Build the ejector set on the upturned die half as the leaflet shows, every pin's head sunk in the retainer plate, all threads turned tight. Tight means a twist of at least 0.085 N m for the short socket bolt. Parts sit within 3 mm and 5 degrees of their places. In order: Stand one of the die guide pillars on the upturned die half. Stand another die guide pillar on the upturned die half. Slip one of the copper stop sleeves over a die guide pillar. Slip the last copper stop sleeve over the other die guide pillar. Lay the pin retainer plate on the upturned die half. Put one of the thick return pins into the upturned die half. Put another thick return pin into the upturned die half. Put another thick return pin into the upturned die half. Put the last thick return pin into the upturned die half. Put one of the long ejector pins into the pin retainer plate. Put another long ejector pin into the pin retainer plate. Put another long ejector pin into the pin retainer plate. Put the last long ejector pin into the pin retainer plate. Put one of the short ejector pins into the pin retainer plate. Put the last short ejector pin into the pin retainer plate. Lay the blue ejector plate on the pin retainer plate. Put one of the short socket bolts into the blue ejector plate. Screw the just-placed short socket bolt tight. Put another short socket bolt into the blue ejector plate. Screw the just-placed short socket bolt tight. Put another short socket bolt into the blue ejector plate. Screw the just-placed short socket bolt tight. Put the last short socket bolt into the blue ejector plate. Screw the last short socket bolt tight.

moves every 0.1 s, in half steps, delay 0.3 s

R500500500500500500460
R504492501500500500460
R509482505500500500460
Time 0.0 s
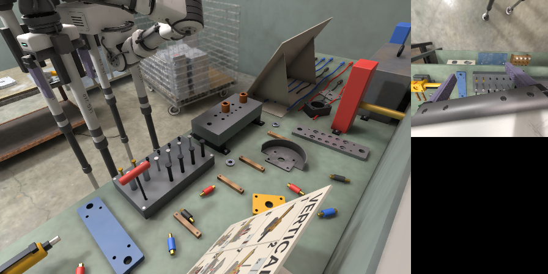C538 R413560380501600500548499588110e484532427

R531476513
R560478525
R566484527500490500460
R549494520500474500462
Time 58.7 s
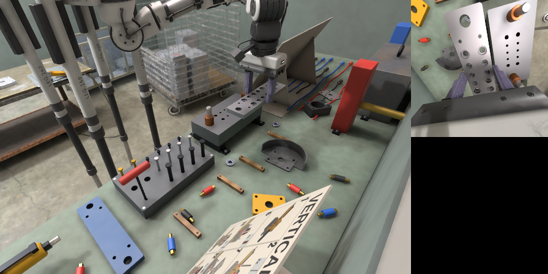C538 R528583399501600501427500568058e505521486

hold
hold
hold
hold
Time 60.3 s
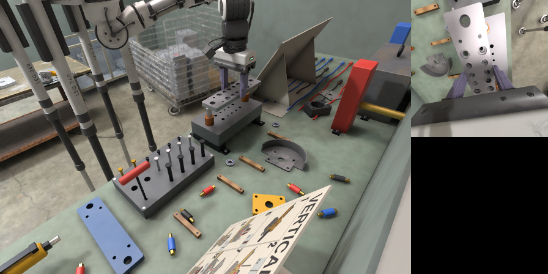C538 R516584409501600501427500568058e493522496

R492498519
R493498515
R495498509
R498500506
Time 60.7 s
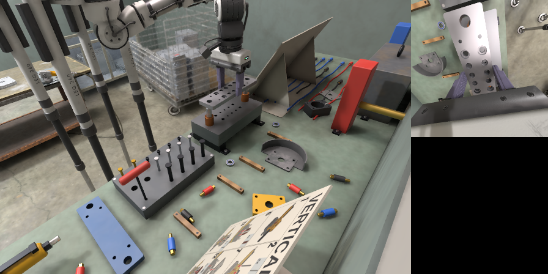C538 R514586414501600501427500568058e491522501

R499502502
R499504502
R498504499
R500504500
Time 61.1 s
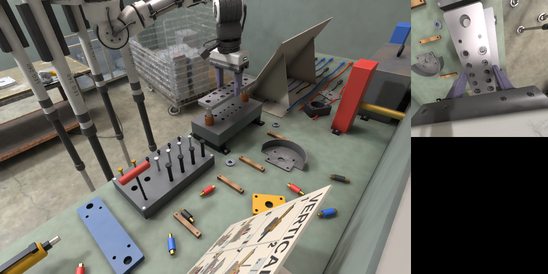C538 R513587415501600501427500568058e491522502

R500506500
R499512502
R499516502
R499518502
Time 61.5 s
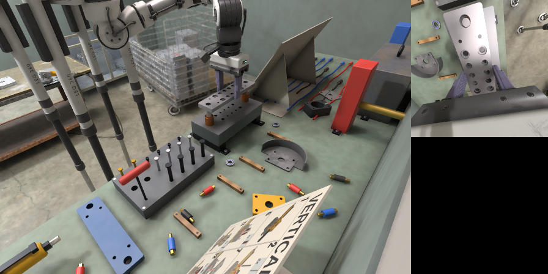C538 R513589415501600501427500568058e491523502

R500518500
R500512500
R500506500
hold
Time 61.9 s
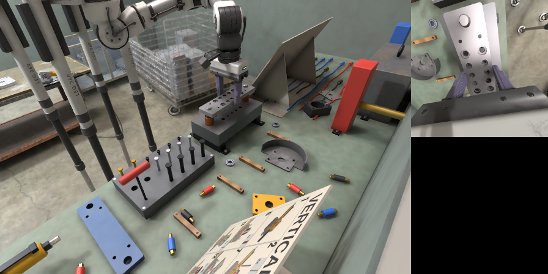C538 R513595415501600501427500568058e492526502

hold
hold
R499500502500500500512
hold
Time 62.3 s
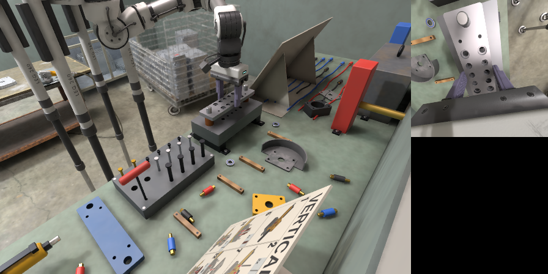C538 R513596415501600501427500568058e492526502

hold
hold
hold
hold
hold
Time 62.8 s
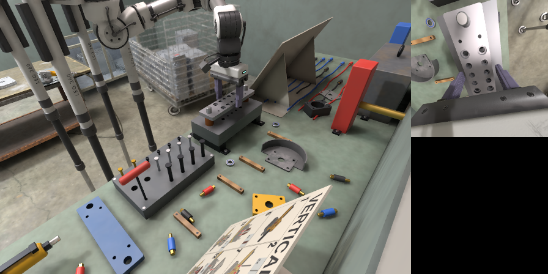C538 R513596415501600501427500568070e492526502

hold
hold
hold
R501500498
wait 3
R500488500
R498474496500500500460
R488460477500500500460
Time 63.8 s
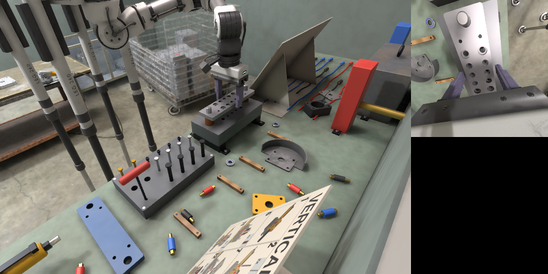C538 R513596415501600501427500568070e492527502

R475454450500500500460
R463464424
R457478408500500500468
R452490402
